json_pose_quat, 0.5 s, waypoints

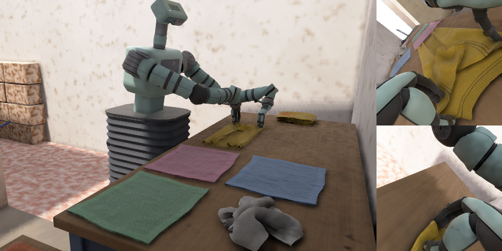R 390 245 814, 0 2 -100, 0 100 2, 33, tips 12 17 104, 18 63 105, 4 62 105. L 536 242 814, 0 -5 -100, 0 100 -5, 33, tips 13 -16 105, 18 -62 105, 3 -61 105. Base. Camera 888 -1348 1214, -43 87 -25, 89 45 1
{"right": {"position": [0.390, 0.245, 0.814], "rotation": [0.001, 0.002, -1.000, -0.011], "gripper": 0.033, "thumb": [0.012, 0.017, 0.104], "index": [0.018, 0.063, 0.105], "middle": [0.004, 0.062, 0.105]}, "left": {"position": [0.536, 0.242, 0.814], "rotation": [0.002, -0.002, 1.000, -0.023], "gripper": 0.033, "thumb": [0.013, -0.016, 0.105], "index": [0.018, -0.062, 0.105], "middle": [0.003, -0.061, 0.105]}, "base": [0.000, 0.000, 0.000]}

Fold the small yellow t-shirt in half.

{"right": {"position": [0.390, 0.244, 0.811], "rotation": [0.002, 0.002, -1.000, -0.013], "gripper": 0.018, "thumb": [0.013, 0.022, 0.104], "index": [0.018, 0.052, 0.106], "middle": [0.004, 0.053, 0.106]}, "left": {"position": [0.536, 0.242, 0.811], "rotation": [0.001, -0.002, 1.000, -0.020], "gripper": 0.016, "thumb": [0.013, -0.026, 0.104], "index": [0.018, -0.055, 0.105], "middle": [0.003, -0.056, 0.105]}}
